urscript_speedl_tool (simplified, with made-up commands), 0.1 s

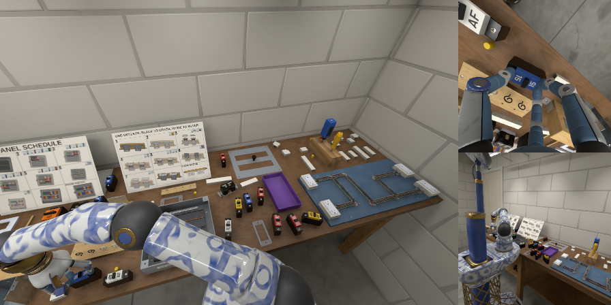R -500 680 151, 0 100 0, -92 0 -40, 30, tips 0 -44 149, 7 9 147, -7 10 147. Base. Camera 1624, 0 67 74, 100 0 0

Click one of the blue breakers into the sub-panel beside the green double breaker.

speedl(in_tool([-0.011, -0.038, -0.157, -0.02, -0.02, 0.13]), a=5)
rq_move(229)
set_thumb([0.000, 0.000, 0.000])
set_index([0.000, 0.000, 0.000])
set_middle([0.000, 0.000, 0.000])
set_base([0.000, 0.000, 0.00])
